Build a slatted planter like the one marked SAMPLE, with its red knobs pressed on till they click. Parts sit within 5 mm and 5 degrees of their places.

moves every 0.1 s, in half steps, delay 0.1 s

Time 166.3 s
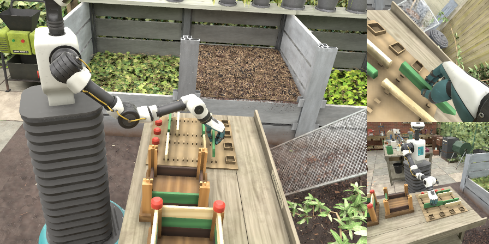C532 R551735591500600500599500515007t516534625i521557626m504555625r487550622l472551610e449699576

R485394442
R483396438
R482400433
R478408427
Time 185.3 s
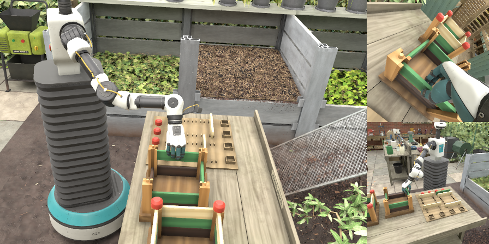C532 R509724537500600507515507401008t516533625i521556626m505555625r488551622l473551609e428679588

R496532503
R496522501
R496512501
hold
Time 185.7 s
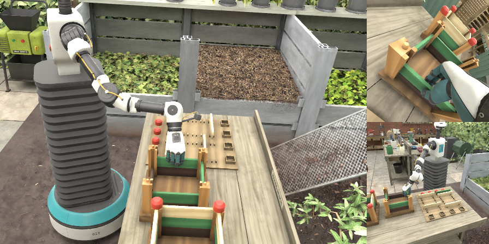C532 R509731537500600507515507401008t516533624i521556626m504555626r488551622l473551609e429682591

hold
Rt500511497i499493498r500498499
Rt500504499i500497499r500499500
Rt500499500i500501500m500501500r500501500l500501500
Rt500497500i500503500m500504500r500503500l500504500
Rt500495500i500505500m500506500r500505500l499506500
Rt500490500i500512500m500512500r500517500l499516500
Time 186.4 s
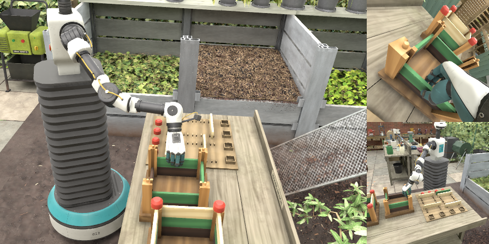C532 R508731537500600507515507401012t516531625i521558626m504556625r488552622l473553609e429682591

R498494504t500494500i500509500r500514500l500512501
Rt499498500r500511499l500509500
Rt499502500l501506500
hold
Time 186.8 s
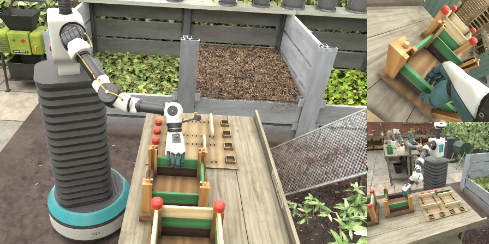C532 R509731537500600507515507401030t515523625i521568626m504568625r487567622l472567609e429682591

R496490501t500501500
R496462501
R496428503
R496400514500496500500
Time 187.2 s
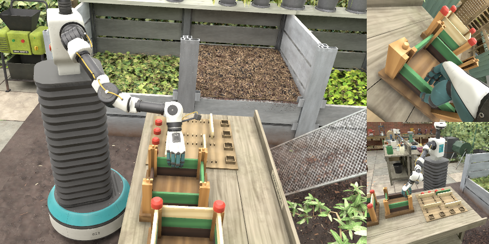C532 R508729537500600507515507401028t515525625i521568626m504568626r487569621l473571609e428682591

R492396531500488500500
R491422559498476498500
R487460587498464498500
R485490607500458500500
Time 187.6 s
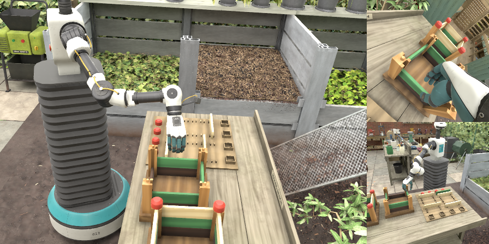C532 R508712542501600506522505403028t515525625i521568626m504568626r487569621l473571609e423676582

R484498611500456500500
R487504609500456500500
R489510609500456500500
R488516611502456500500
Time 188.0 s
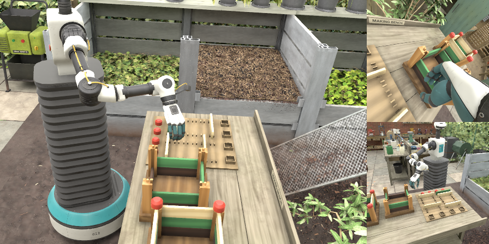C532 R505711562500600504549504413028t515525625i521568626m504568626r487569621l473571609e412667571

R488522611502456498500
R488526611500456498500
R489530609500456498500
R489532609500456498500
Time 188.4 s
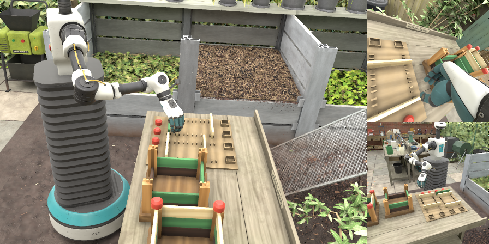C532 R503715583499600504572503431028t515525625i521568626m504568626r487569621l473571609e408668570

R489532607498456500500
R489534609498456500500
R488534611498456498500
R489534609498458498500
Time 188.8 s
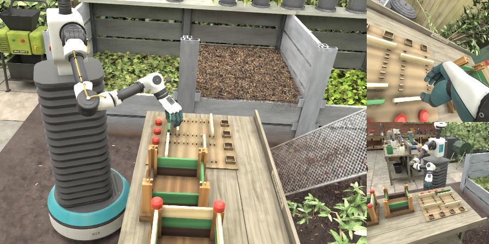C532 R500722604499600502589502455028t515525625i521568626m504568626r487569621l473571609e405691583

R489532607498458498500
R487534607500456500500
R487532607500456500500
R487532607498456500500
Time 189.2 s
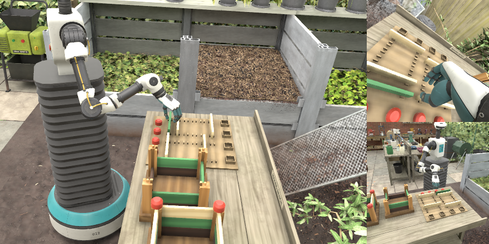C532 R498729625499600501598501483028t515525625i521568626m504568626r487569621l473571609e403708603

R489534605498458498500
R490540583498466498500
R493542558500476498500
R494530530500488500500
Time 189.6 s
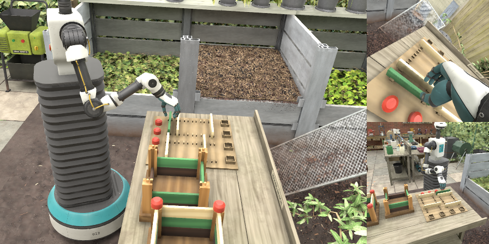C532 R496736644500600500600500510028t515525625i521568626m504568626r487569621l473571609e400717623

R497512512
hold
hold
R500518502t500506500i500494500m500494500r500496500l500495500
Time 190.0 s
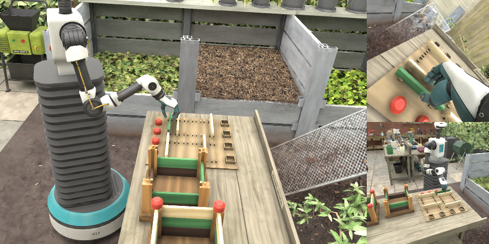C532 R495740648500600500599500515028t515525625i521568626m504568626r487569621l473571609e398718627

R500538502
R498550502t500506500i500493500m500494500r500496500l500495500
R498542502t500505500i500493500m500494500r500496500l500495500
R498528502t500505500i500493500m500494500r500496500l500495500
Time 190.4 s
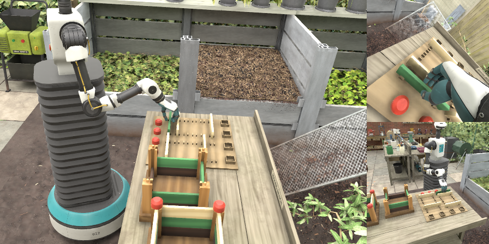C532 R495746648500600500599500515017t515531625i521562626m504562626r487565621l473566609e396719627

Rt500505500i500493500m500494500r500495500l500495500
R500500502t500500499i500498499m500494500r500495500l500495500
Rt500500499m500496499r500495500l500495500
Rt500508498i500492498m501499499r500489500l500491500
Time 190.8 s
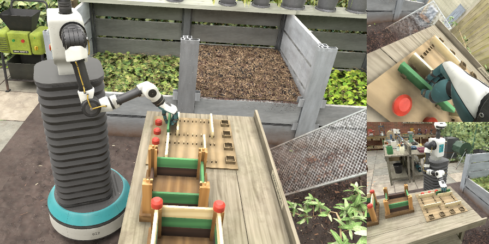C532 R495750648500600500599500515009t515533625i521559627m503556626r487560621l472560609e395719628

Rt501514497i500490498m501499499r500491500
Rt501517495i499489497m501497498
hold
Ri499489496
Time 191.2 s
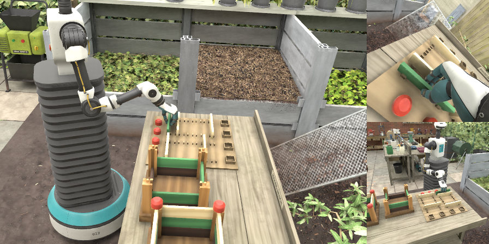C532 R496750648500600500599500515008t515534625i522558627m504556626r487552622l472551609e395719628

R498494502t501515495r501496498
R498468502
R498434502
R500400502
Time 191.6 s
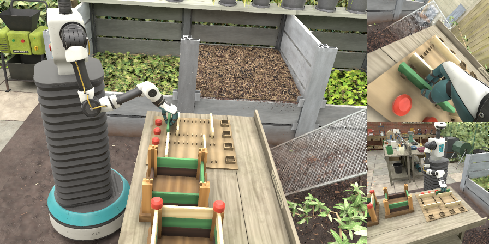C532 R495749648500600500599500515008t516534625i522557627m504555625r487551622l472551609e396719628

R500386498
R508380487500498500500
R513382473500496500500
R519392458500494500500
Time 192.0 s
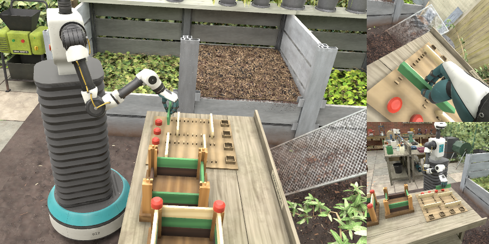C532 R496728647500600500599500515008t516534625i522557627m504555625r487551622l472551609e403716624

R525396447500492500500
R527396441500492502500
R527398443500492500500
R522410450500494500500
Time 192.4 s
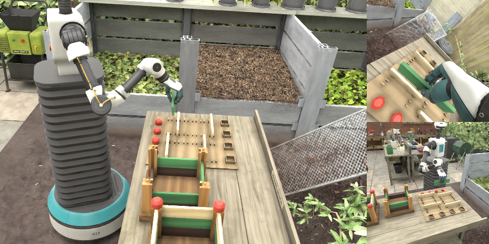C532 R501708637500600500598500520007t516534625i522557627m504555625r487551622l472551609e415703604

R517430464500494500500
R508456481
R503482494
hold
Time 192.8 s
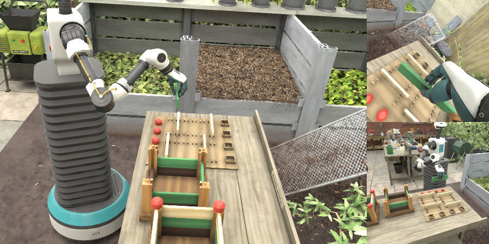C532 R504695628500600500597500524007t516534625i522557627m504555625r487551622l472551609e421687589

hold
R500496502
R500496502 B499499500
B498496498
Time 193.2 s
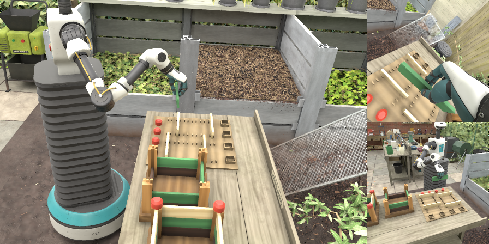C532 R504694628500600500597500524007t516534625i522557627m504555625r487551622l472551609e420687588

B495491496
B493486494
Rt500515495m500498499 B490481493
B487477492
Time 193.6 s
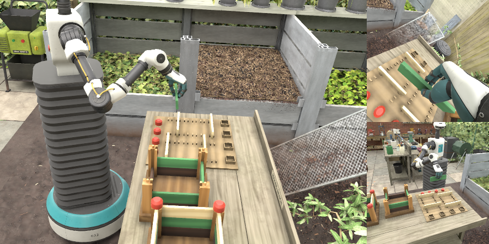C532 R503694622500600500597500523007t516534625i522557627m504555625r487551622l472551609e419686584

B485473490
B483470488
B482467487
B481465486
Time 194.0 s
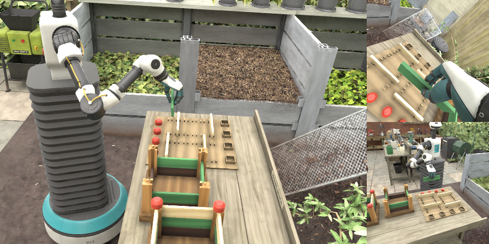C532 R499695604500600500598500520008t516534625i522557627m504555625r487551622l472551609e414686570

B480463486
B479462485
B478461485
B478462485
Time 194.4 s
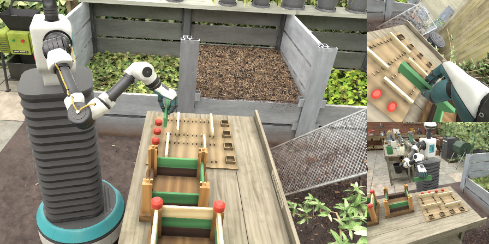C532 R492694581500600500599500515008t516534625i522557627m504555625r487551622l472551609e406687551

B479462485
B479462485
B481464486
B482468488
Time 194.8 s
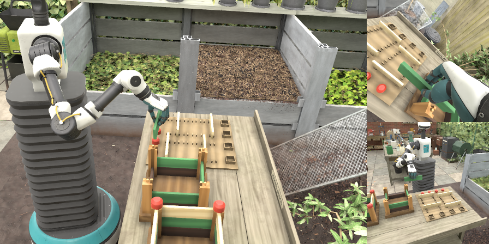C532 R484694558500600500599500511008t516534625i522557627m504555625r487551622l472551609e397687532

B484471489
R500496508500500500500 B485474490
B488477491
Rr501496498 B490482493
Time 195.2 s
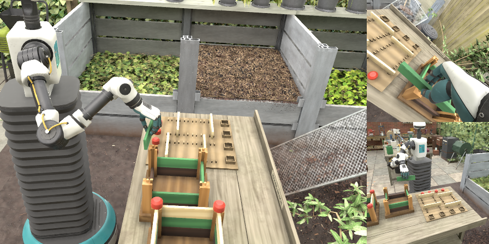C532 R477694541500600500600500508008t516534625i522557627m504555625r487551622l472551609e389687517

B493487494
B495491496
hold
hold
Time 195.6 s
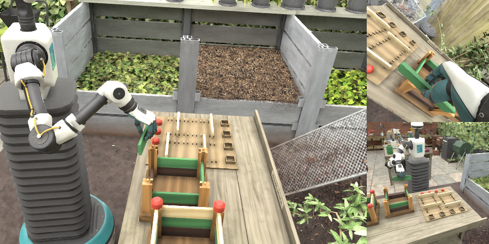C532 R474694533500600500600500506008t516534625i522557627m504555625r488551622l472551609e385687509

Rt499515495m500499500
hold
hold
R500498498
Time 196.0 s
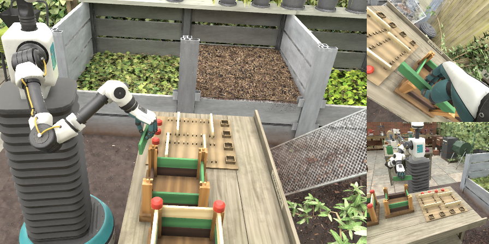C532 R474694534500600500600500507008t516534625i522557627m504556626r487551622l472551609e385687509

hold
hold
hold
R509496476500496502500
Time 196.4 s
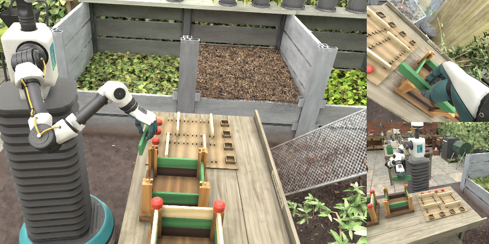C532 R474694533500600500600500507008t516534625i522557627m504556626r487551622l472551609e385687509

R519496445500492506500
R529496412503488510500
R531500404503486510500
R524520427502490508500
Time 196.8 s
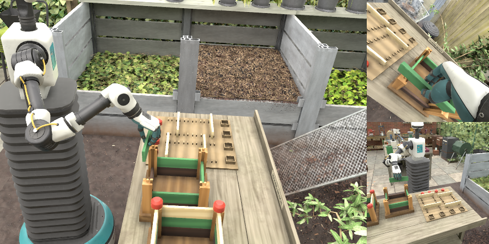C532 R478695522495600501599505513008t516534625i522557627m504556626r487551622l472551609e385680504

R514538459500494504500
R505532488
R500514498
hold
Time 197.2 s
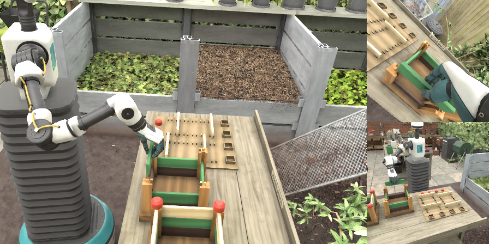C532 R481700513492600501598508517008t516534625i522557627m504556626r487551622l472551609e386678504

hold
hold
R498510502
R498522504
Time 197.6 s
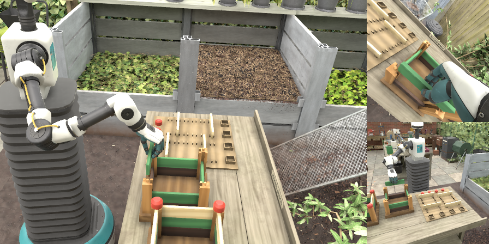C532 R481701513492600501598507516008t516534625i522557627m504556626r487551622l472551609e386679504

R498526504
R498518504
R498514502
R498514502
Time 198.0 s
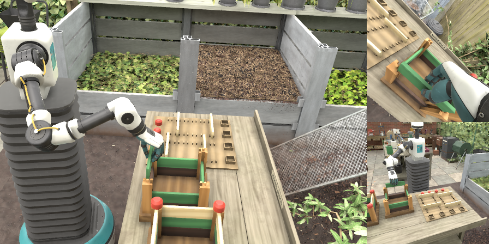C532 R481706514492600501598507516008t516534625i522557627m504556626r487551622l472551609e385681505

R498516502
R498516502
hold
hold
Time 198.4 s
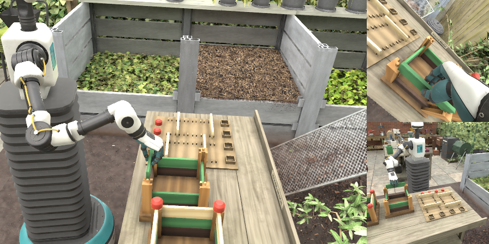C532 R481709513492600501598507516008t516534625i522557627m504556626r487551622l472551609e384682505

hold
R498520502
R498546502
R498570504
R500576502
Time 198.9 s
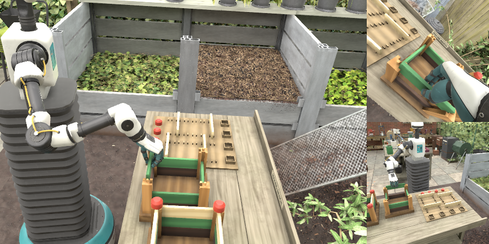C532 R481714513492600501598507516008t516534625i522557627m504556626r487551622l472551609e383684506

R500568502
R498552502
R498534502
R498522502
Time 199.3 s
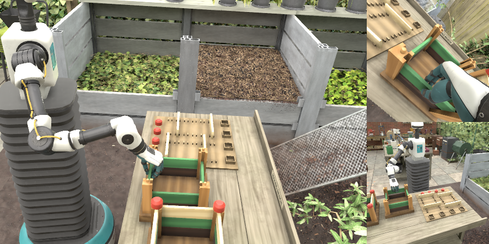C532 R481727513492600501598508516008t516534625i522557627m504556626r487551622l472551609e382691511

R498510502
hold
hold
Rt500507498i499495498r500498499
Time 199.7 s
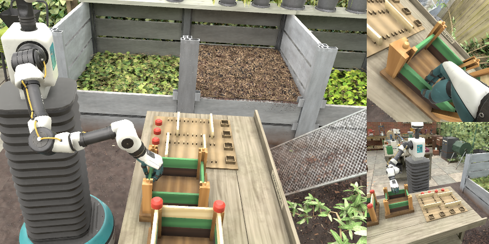C532 R481731514492600501598507516008t516533625i521557627m504555626r487551622l472551609e382692512

Rt500499500i500499500m500499500r500499500
Rt500498500i500502500m500502500r500502500l500502500
Rt500496500i500504500m500505500r500505500l500505500
Rt500491500i500515500m500512500r499518501l500513500
Ri500513499m500511500r501513500l500517500
Rt500496500i500506499r501509499
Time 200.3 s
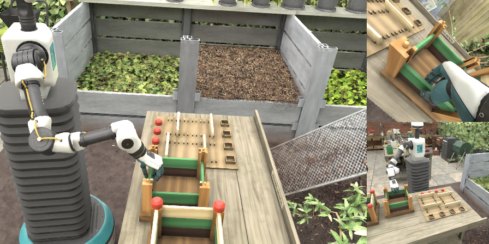C532 R481731513492600501598507516019t516528625i521564627m504561626r487558622l472557609e382692512

Rt500500499i500499499r501504499l500508500
Rl500503500
Rt499501500
R498480502
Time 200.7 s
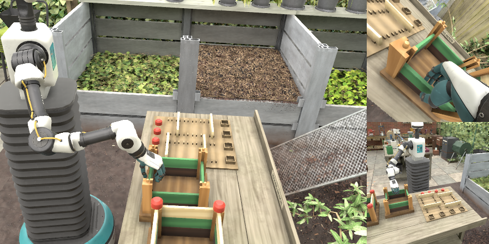C532 R481731513492600501598507516029t516525624i521569626m504568626r488569622l472571609e382692512

R498452502
R500418502
R500394502
R501384510502500500500
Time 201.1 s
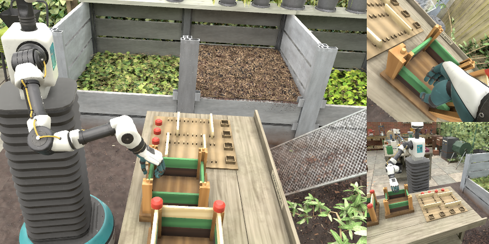C532 R481723513492600501598507516029t515525625i521569626m504568626r488569622l472571609e382689509

R501386522504500500500
R507410550510500497500
R512450579516500497500
R518480605520500495500
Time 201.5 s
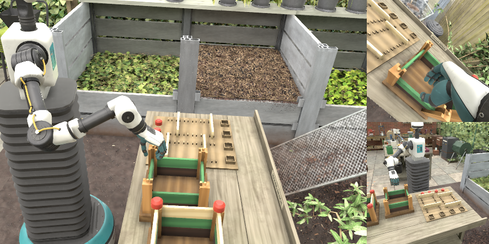C532 R482703517493600504598506516029t515525625i521569626m504568626r488569622l472571609e386681506

R520494615522500495500
R520498617522500495500
R518498613522500495500
R518500613522500495500
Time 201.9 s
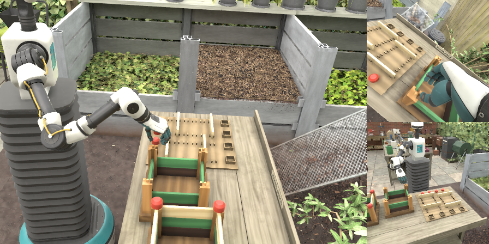C532 R485701539496598518599501517029t515525625i521569626m504568626r488569622l472571609e393691518

R518506613524500495500
R518518611522500495500
R518532609522500493500
R515550603520500493500
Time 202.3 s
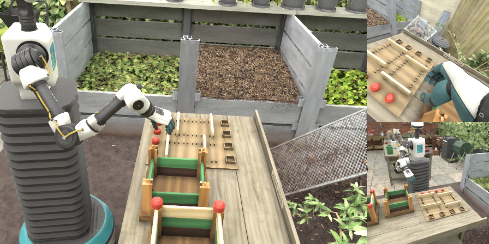C532 R489702561500595532599495516029t515525625i521569626m504568626r488569622l472571609e398701536

R513564593518500495500
R512574583516500495500
R512580579516500495500
R510590570514500495500
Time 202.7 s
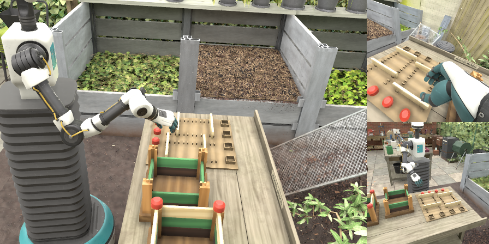C532 R493714580503590544598489516029t515525625i521569626m504568626r488569622l472571609e396709553

R507596554510500497500
R502594534506502498500
R499586518
R498558506
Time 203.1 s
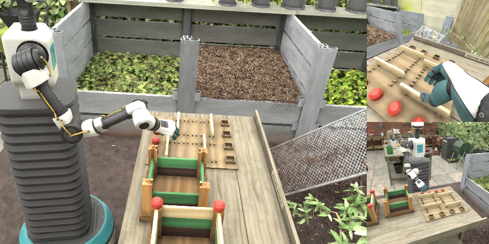C532 R495733591504586551598487515029t515525625i521569626m504568626r488569622l472571609e391713563

R498530500
hold
hold
hold
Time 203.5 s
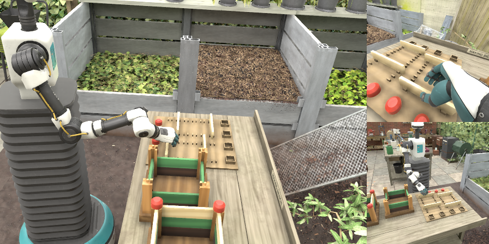C532 R495741592505586551598486514029t515525625i521569626m504568626r488569622l472571609e389714564

R498472502
R498452504498500502500
R499460514495504510500
R497488524493508518500
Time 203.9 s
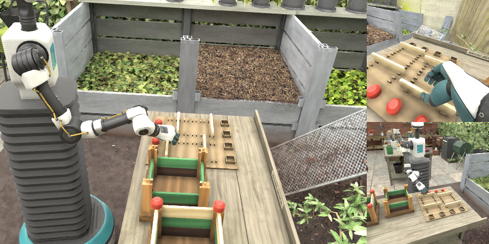C532 R495737592505586551598486514029t515525625i521569626m504568626r488569622l472571609e390714564

R495520524493508518500
R497534516495506512500
R496528506
R498510502
